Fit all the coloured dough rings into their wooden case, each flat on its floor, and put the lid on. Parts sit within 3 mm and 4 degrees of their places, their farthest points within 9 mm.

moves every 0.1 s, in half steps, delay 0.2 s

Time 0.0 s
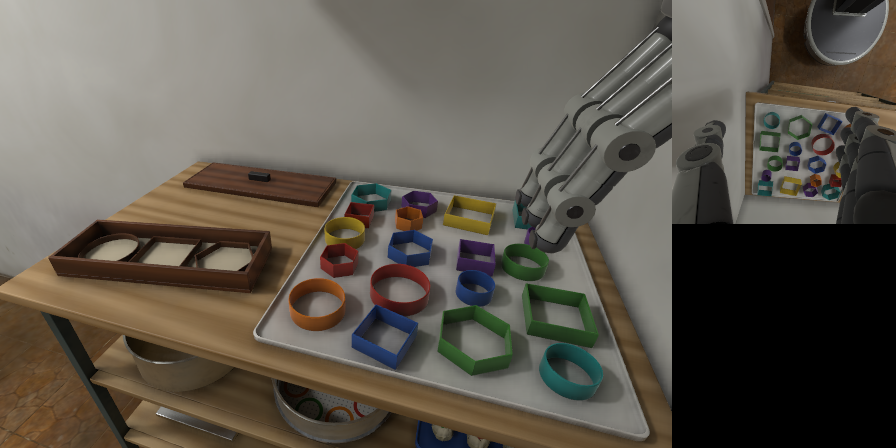C532 R558534301500600500403500524152t500408676i530590678m500590678r470590678e491465227

hold
B504500500
B516500500
B531500500
B544500500
B553500500
B556500500
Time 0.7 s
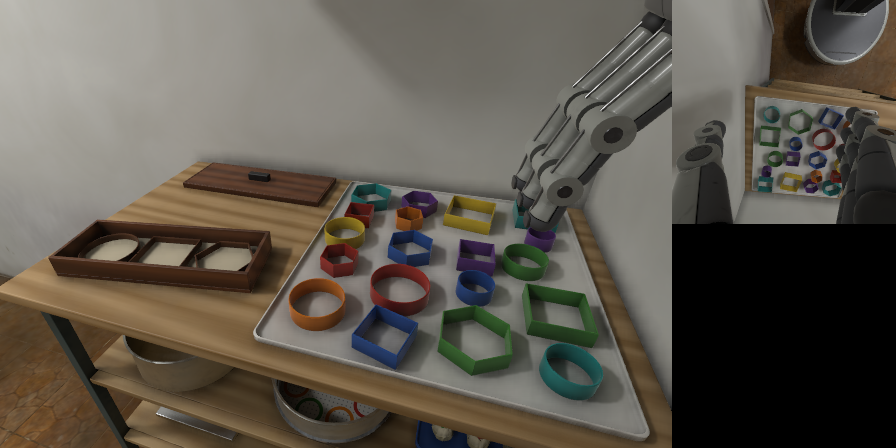C532 R560534309500600500403500524152t500408676i530590678m500590678r470590678e493465234

B554500500
B548500500
B538500500
B524500500
hold
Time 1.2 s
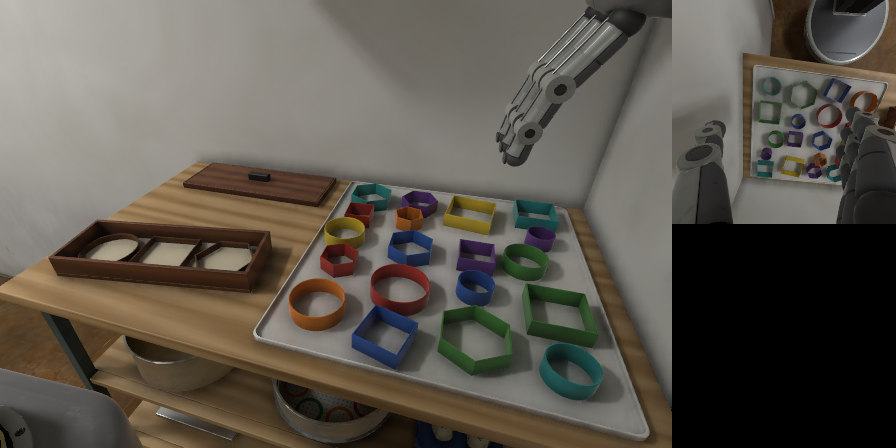C532 R567534338500600500403500524152t500408676i530590678m500590678r470590678e500465262

hold
hold
hold
hold
hold
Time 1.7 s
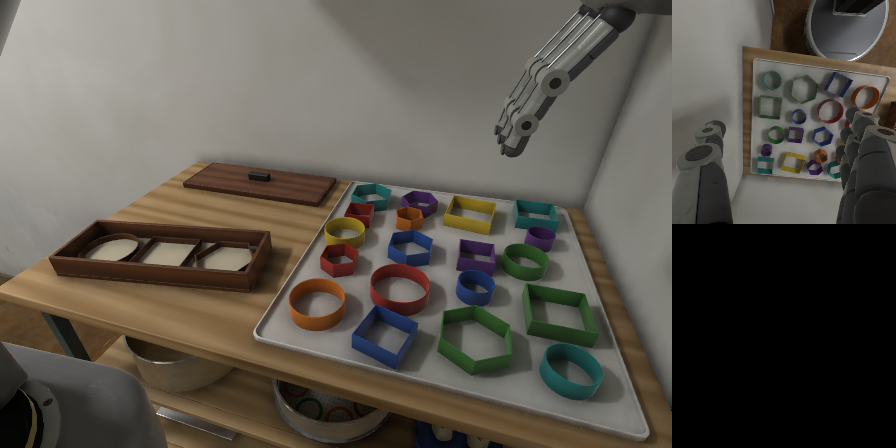C532 R568534341500600500403500524152t500408676i530590678m500590678r470590678e501465268

hold
Ri500503499r500503499
Ri500513494r500513494
Ri500521490r500521490
Ri500528482r500528482
Ri500521485r500521485
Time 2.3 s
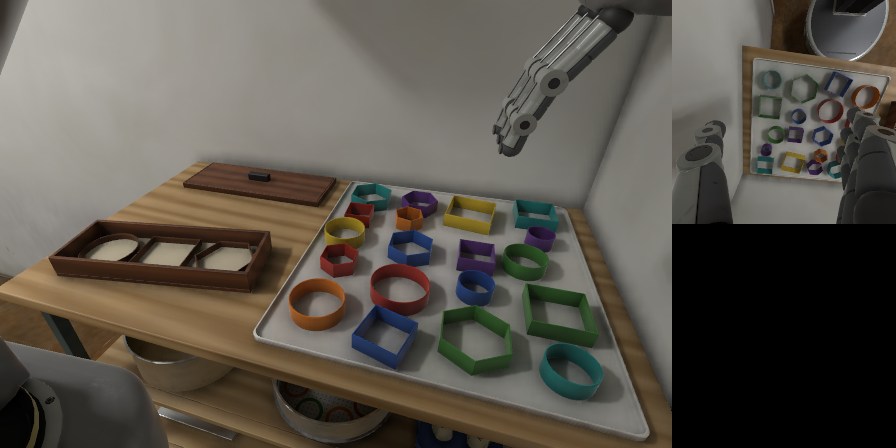C532 R568534341500600500403500524152t500408676i530593677m500590678r470593677e501465268

Ri500512490r500512490
hold
Ri500508494r500508494
Rt500501500i500507494m500499500r500507494
R500502500t500509500m500491500
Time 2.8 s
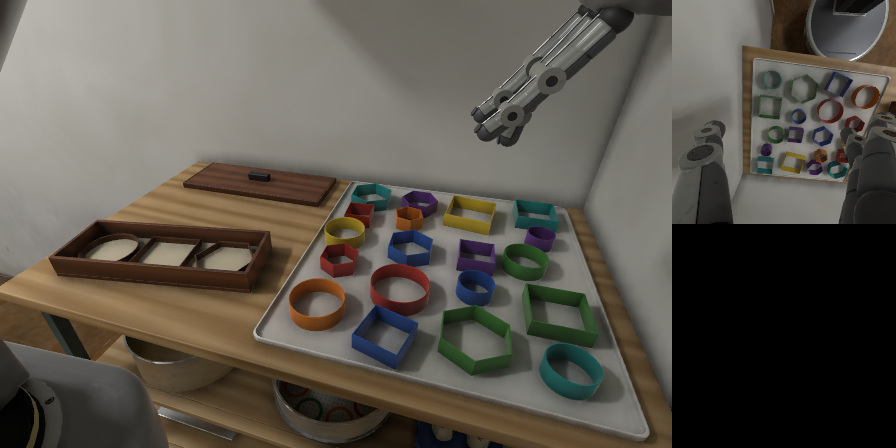C532 R568534341500600500403500524152t500407676i530618663m500590678r470618663e501465268

R500508500t500512500m500488500
R500516500t500511500m500489500
R500522500t500509499m500490499
R498530501t500508499m500489499
R499538503502502499500t500507500m500489500
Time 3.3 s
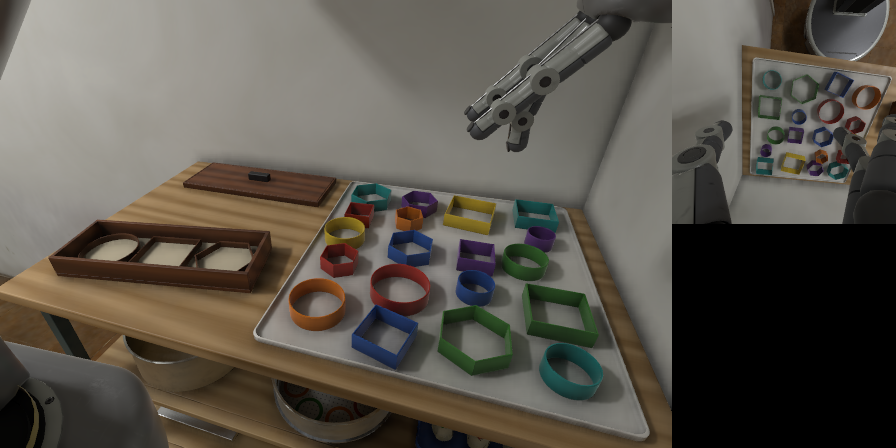C532 R568536341500600500403500524137t500418676i530624657m500579679r470624657e502466268

R502548504504502500500t500507500m500488500
R504554503506504499500t500507500m500488500
R505556506506504499500t500507500m500488500e519522481
R505556513508504498500t500508500m500488500e523526484
R509554518508504498500t500508500m500488500e521526489
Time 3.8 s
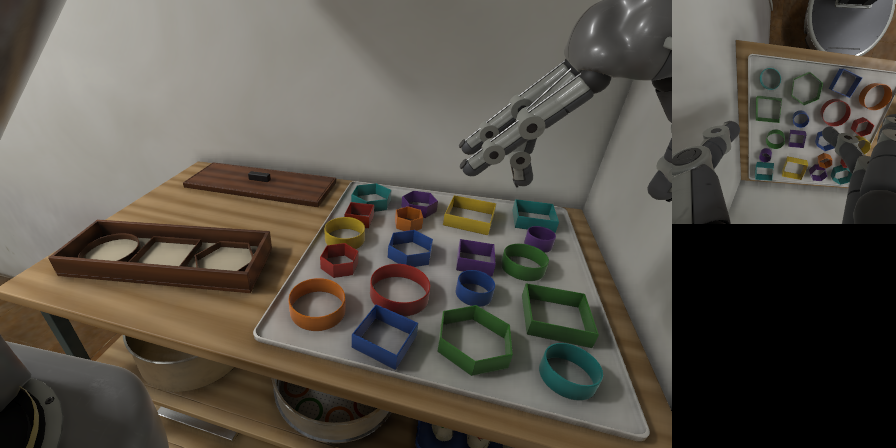C532 R568547342500600502403500526111t500428676i530624657m500562678r470624657e504468265

R511552521508506498500t500509500m500488500e523526497
R514548527508506498500t500509500m500490500e524528503
R516546532507504496500t500510500m500495500e525530510
R519540537507504496500t500510500m500496500
R521536541508504498500t500510500m500498500
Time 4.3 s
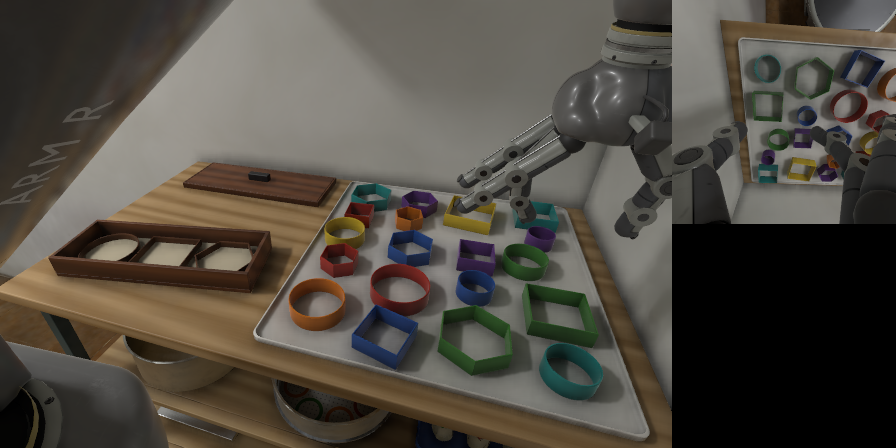C532 R571562347502600509405499530083t500439676i530624657m500545678r470624657e511476264

R522532543508504498500t500510500
R525530544507506496500t500500499m500498500
R526526545507506496500t500507499i500498501m500485498r500498501
R524524546507504496500t500504500i500500499m500500499r500500499
R525524548507504496500t500505500i500501499m500502500r500501499
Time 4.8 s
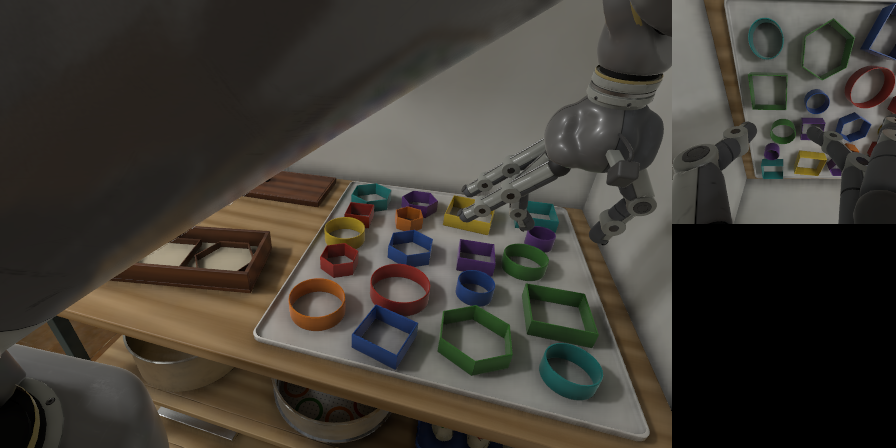C532 R577572359504599515406499535068t500451676i530624657m500542678r470624657e518484270

R525522548507504496500t500504500m500508501e520534526
R525520548508506498500t500502500
R525520548508506498500
R526518550509504495500
R526518550508504494500
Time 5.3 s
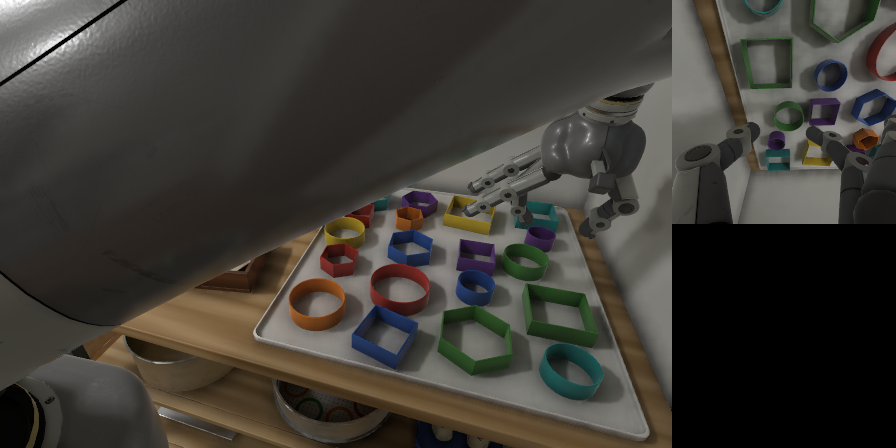C532 R584579372507598521408498539062t500455676i530625656m500541678r470625656e523493278

R525518548507506496500
R526518550507506496500
R526518550507504496500
R525518548507504496500
R526520547507504496500e506540538
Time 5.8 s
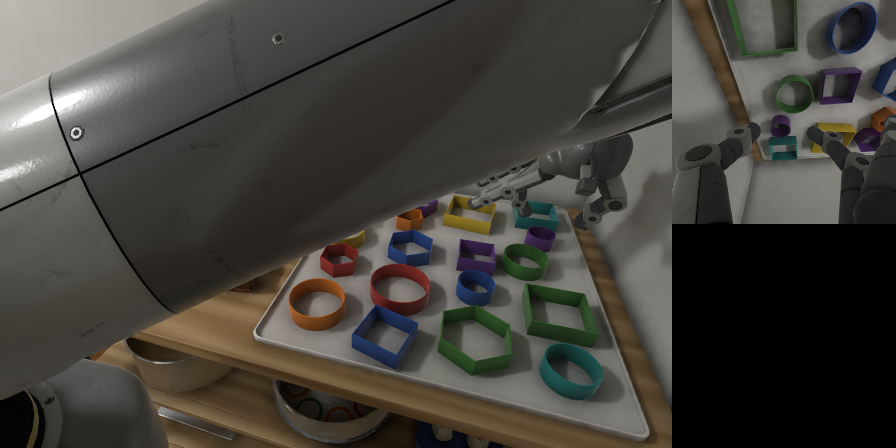C532 R591584386510596527410498543063t500456676i530625657m500542678r470625657e526502289

R525522548507504496500e504542538
R523524544504504495500e500540540
R520524539503504496500e497538542
R515524528504502498500e497528533
R509524518e498522519
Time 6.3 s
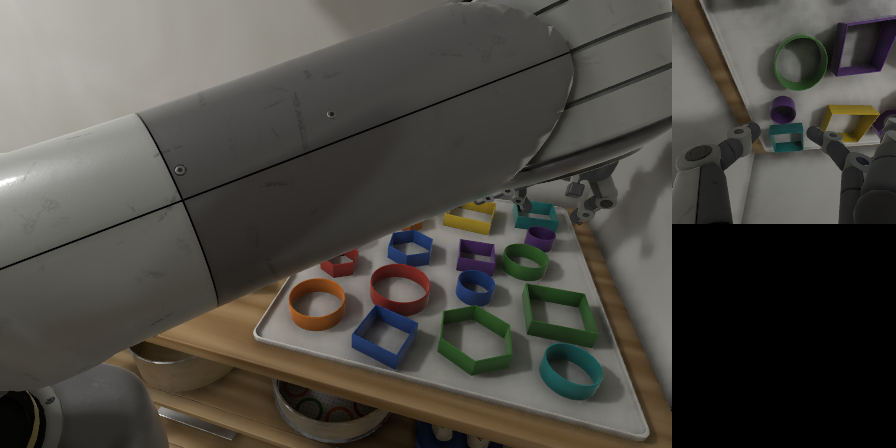C532 R598590399514594531412497547063t500456676i530625657m500542678r470625657e527513301

R505518509
R502512504
R502506499
hold
R500500500
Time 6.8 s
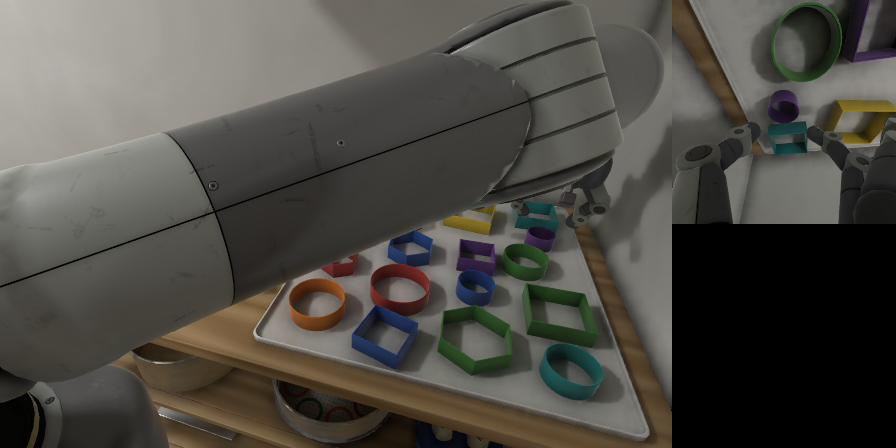C532 R601595404515593533412497547063t500456676i530625657m500542678r470625657e526519307

hold
R498500501t500501500m500499500
R498506501t500502500i500499501m500497500r500499501
R499516498t500505499i500494505m500493499r500494505
R497526499t500502500i500499501m500497500r500499501
R498532501i500501499m500501500r500501499
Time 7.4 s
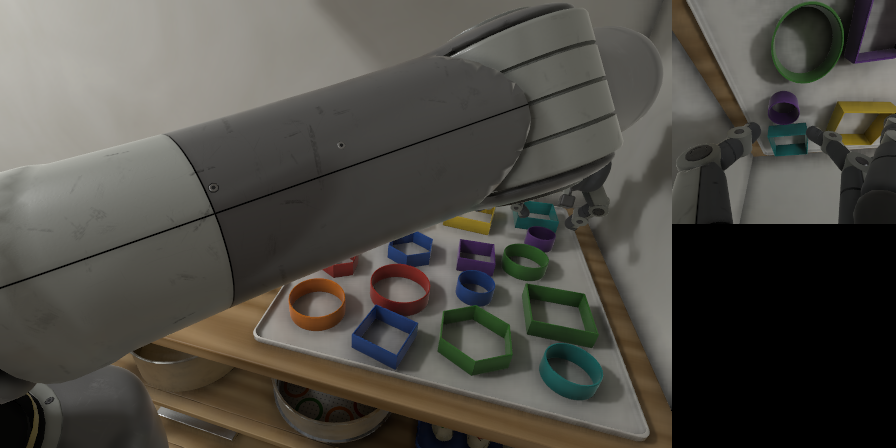C532 R600597404515593533412497547061t500457676i530625657m500540678r470625657e526519307

R498532501
R500526500t500499500
R500516500
hold
hold
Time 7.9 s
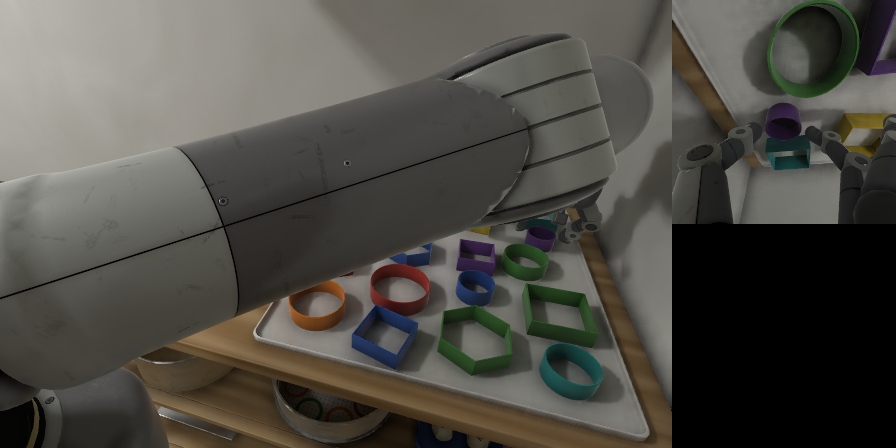C532 R600604404515593533412497547058t500458676i530625657m500540678r470625657e527522307

Rt500505500m500495500
Rt500510500
Rt500506500
Rt500505500m500495500
Rt500501500m500497500
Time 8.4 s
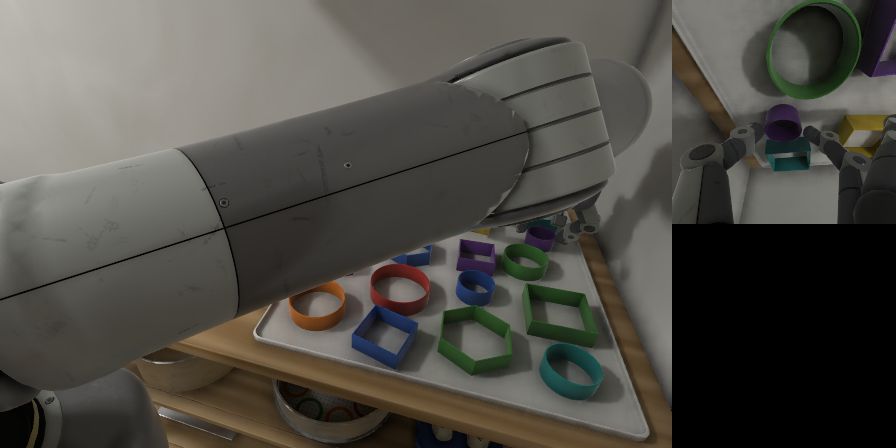C532 R600605404515593533412497547050t500462676i530625657m500536678r470625657e527523307

Rt500503499i500495504m500493498r500495504
R500498500t500504499i500493506r500493506
R500486500t500505499i500493506m500492498r500493506
R497470499i500492506m500494499r500492506
R490452498i500492506r500492506
R477442498i500492506r500492506
R445446499i500492505r500492505e498442461
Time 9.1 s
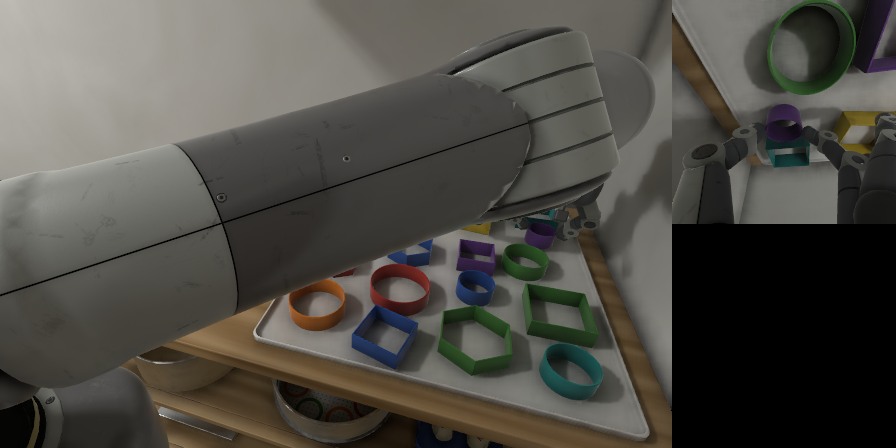C532 R600602404515593533412497547048t500464676i530617663m500534677r470617663e527521307

R416462498e496434448
R400474497e491432451
R394482498i500495503m500493499r500495503e486438460
R391488498e484444468
R391492498e481446476
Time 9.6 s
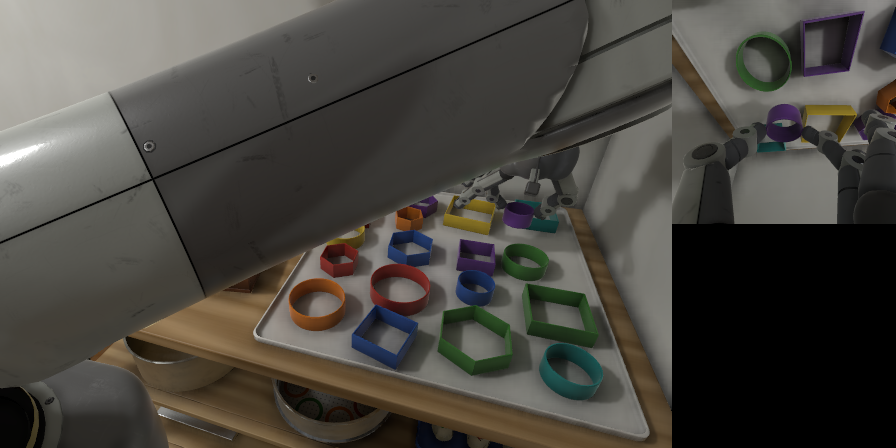C532 R583590403516593533412498548048t500464676i530607670m500535678r470607670e525504296

R393494497e480450483
R394494498e478454489
R394494498498502501500e477458494
R391496498
R391496498
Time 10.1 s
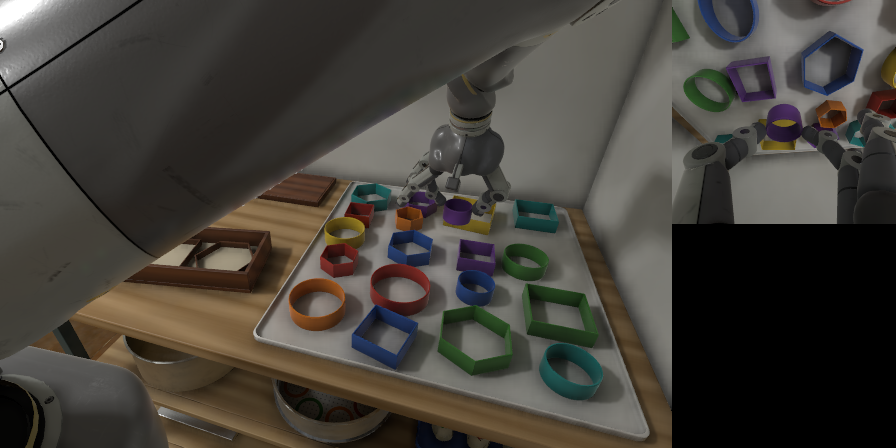C532 R553587403516593533412498548047t500464676i530603673m500534678r470603673e520489290

R392496499
R394498498e471466510
R394498498e472470512
R394498498501500502500e470470516
R391498498e468468521
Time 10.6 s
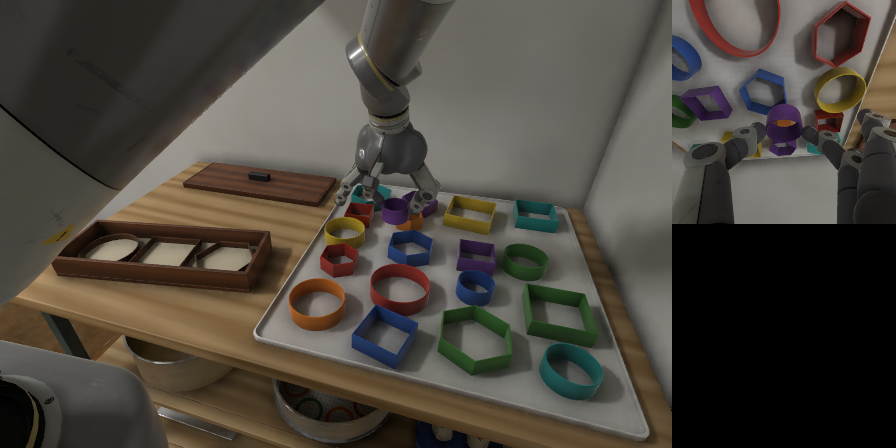C532 R523586402516593532413498549047t500464676i530602673m500534678r470602673e511477292

R391498498e468472525
R392498499e465476529
R394500498e465478532
R393500497e465480533
R393500497e465484536
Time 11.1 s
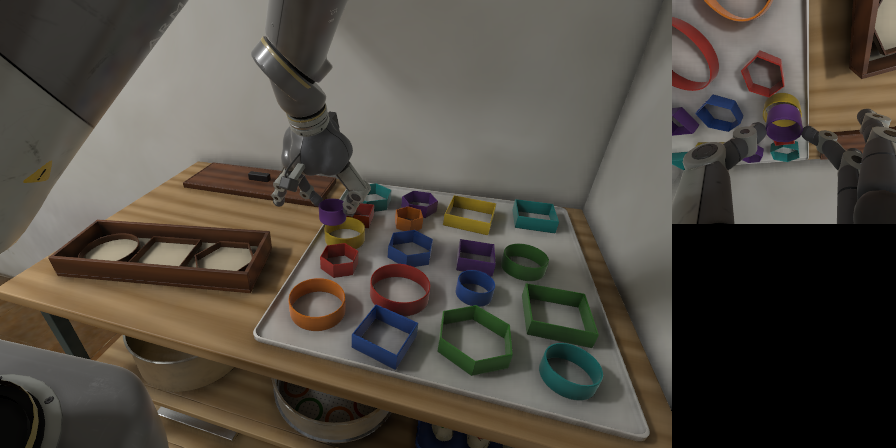C532 R494586402516593533413498549047t500464676i530602673m500534678r470602673e502469298

R394500498498502501500e464486539
R392500499e463490542
R392500499e462492544
R393500497e462494544
R393500497e461498547
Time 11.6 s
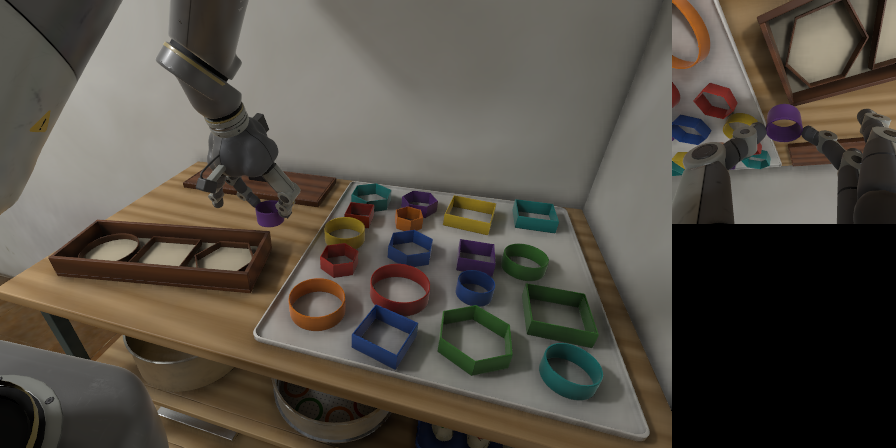C532 R464586401516593532413498550047t500464676i530602673m500534678r470602673e491464308

R394502498e458500551
R394502498e455504552
R394502498e455508552
R392502499501500502500e450510552
R391504498e447512554
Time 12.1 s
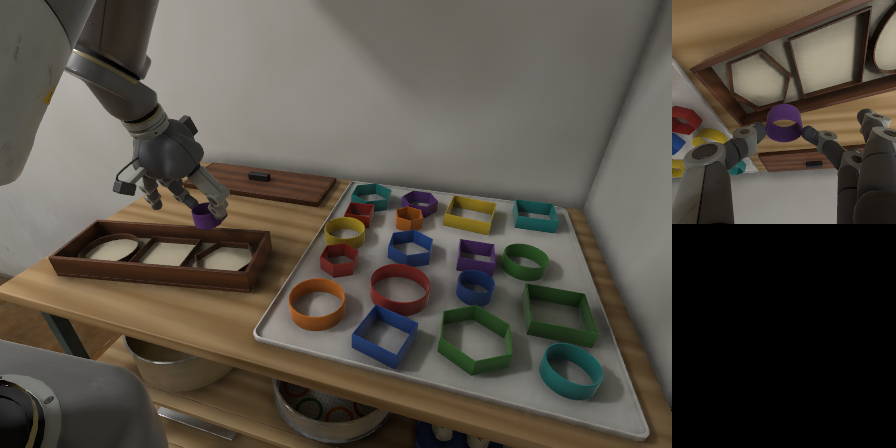C532 R431586400516593532413498550047t500464676i530602673m500534678r470602673e476464325

R393504497e444516553
R394506498e440520553
R394508498e437524553
R402512498e437524548
R416516498e443526543
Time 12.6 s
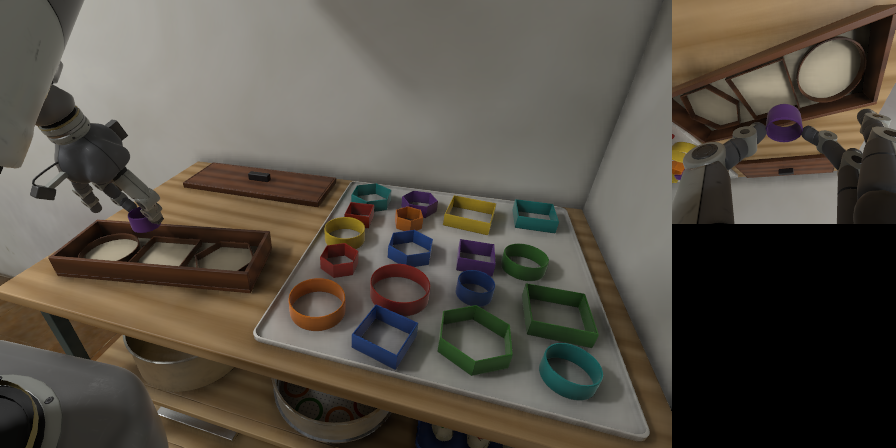C532 R404587400516593532414498550047t500464676i530602673m500534678r470602673e464467337

R445518499
R472520498
R491512500
hold
hold
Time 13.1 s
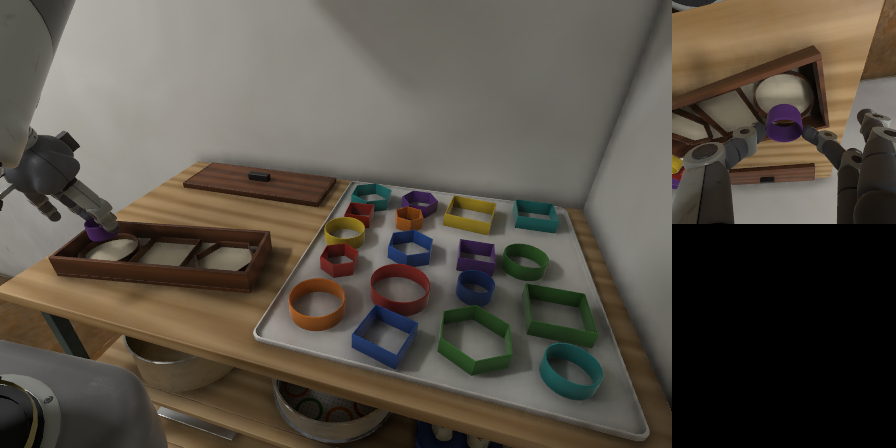C532 R385592400516593532413498550047t500464676i530602673m500534678r470602673e450474347

hold
hold
R501504497
R501508497
R501510497
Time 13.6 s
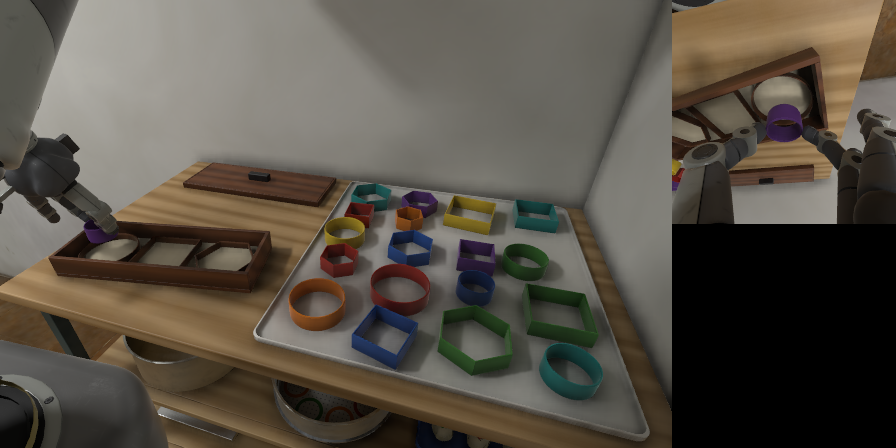C532 R385593400516593532413497550047t500464676i530602673m500534678r470602673e451474347

R501510497
R502512499
R502512499
R500516500
R500520500
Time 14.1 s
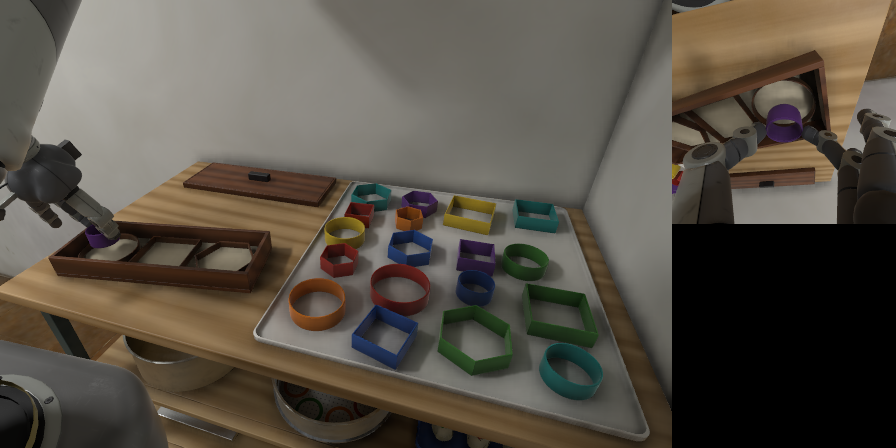C532 R385595399516593532413497550047t500464676i530602673m500534678r470602673e450475348

R500524500
R500524500
R500520500
R500516500
R499510498
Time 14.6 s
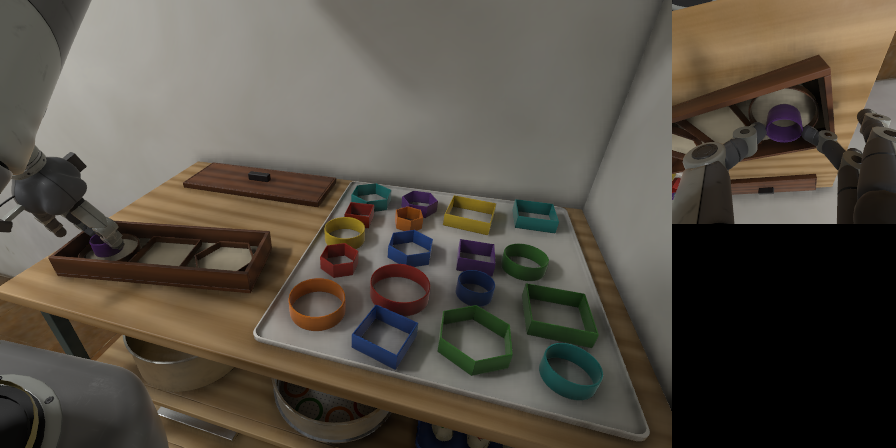C532 R385602399516593532413497550047t500464676i530602673m500534678r470602673e449478351

hold
R502500499
hold
hold
hold
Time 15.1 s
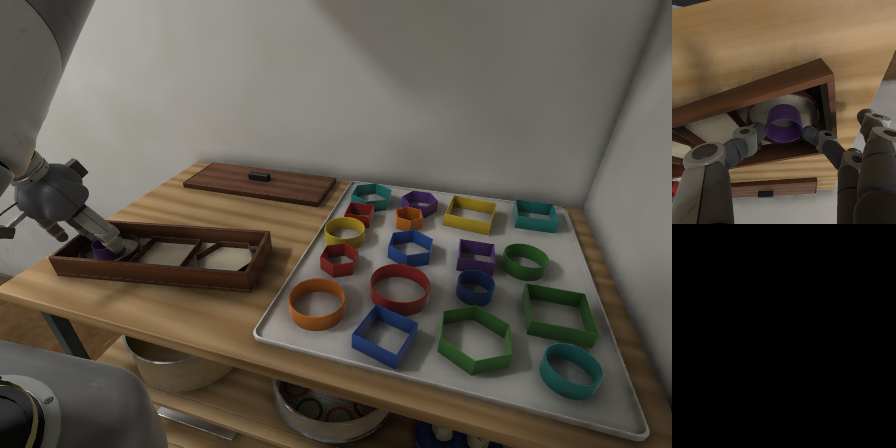C532 R385603399516593532413497550047t500464676i530602673m500534678r470602673e449479352

Rt500502500m500497500
Rt500501500m500499500
Rt500498500m500501500
Rt500497500m500503500
Rt500496500m500504500
Rm500503500
Ri500507496r500507496
Rt500498500i500514491r500514491
R500492500i500516489r500516489e504502500
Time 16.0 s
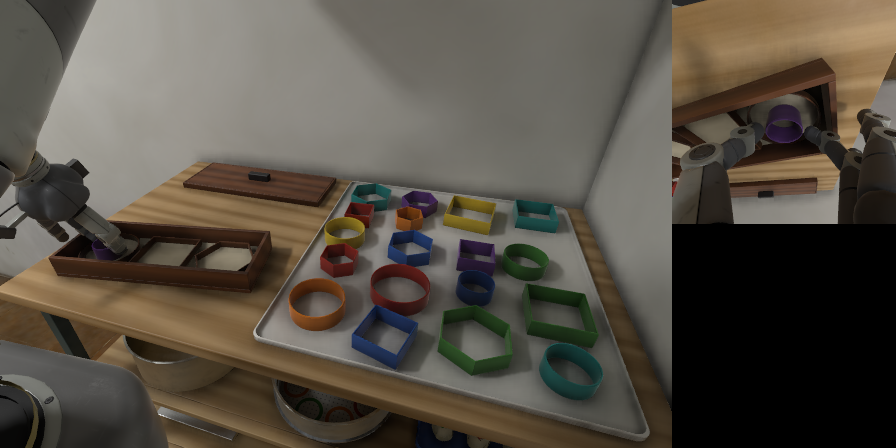C532 R385603399516593532413497550055t500460676i530603673m500539678r470603673e449479352

R500482500i500514489r500514489
R506466499t500493500i500510492m500507500r500510492
R519448497r500507495
R543444492i500504497r500504497
R576458486498502501500e558462448
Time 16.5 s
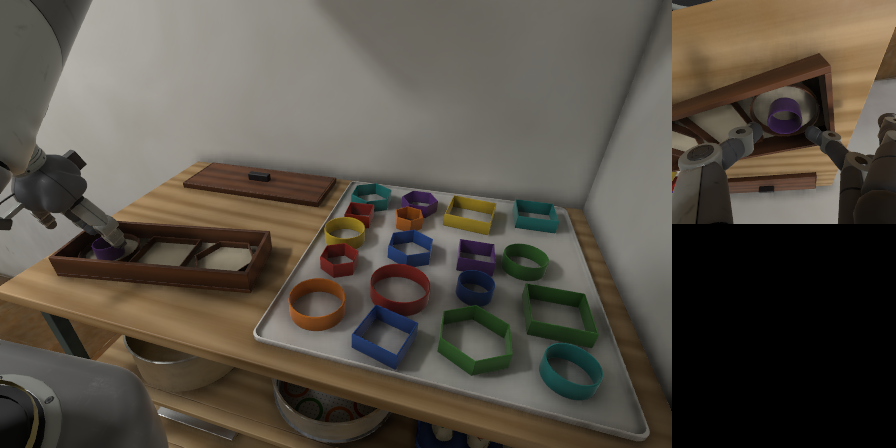C532 R387596399516593533413497550064t500455676i530623658m500543678r470623658e452474348

R597474484496506502500e571470446
R604484483495506503500r500502498e570476444
R602488484493506504500e567480443
R602492484493508504500e564484440
R604496483493508504500e559488440
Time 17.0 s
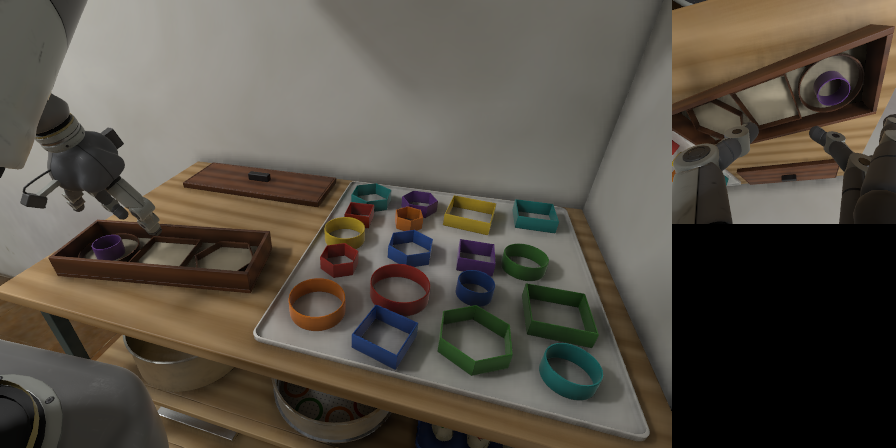C532 R412589394515595529415497553069t500453676i530625657m500545678r470623659e470466332

R604496483493508504500e557492439
R604496483493508504500e553494441
R604498483493508504500e549498441
R604498483495508503500e547500442
R604500483495508503500e545504443
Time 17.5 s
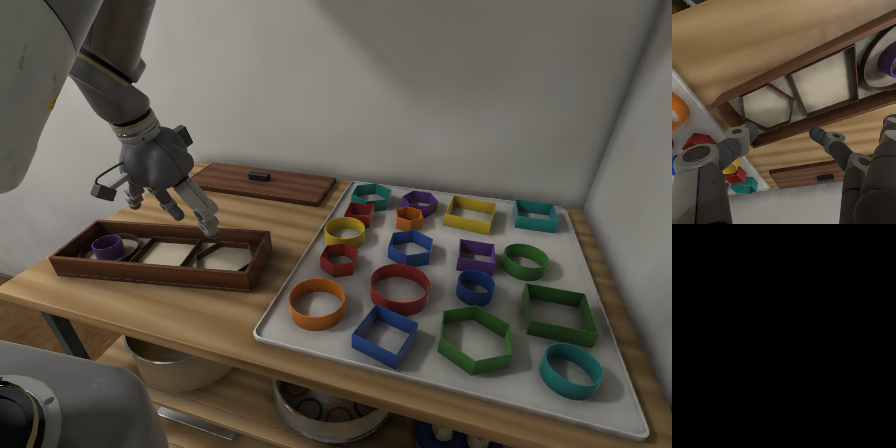C532 R440587390512597522420497559069t500453676i530624657m500545678r470623659e486463314

R604500483493508504500e541506445
R604500483493506504500e538510447
R602500484495506503500e534510449
R604500483495508503500e533514451
R604502483493508504500e532516457
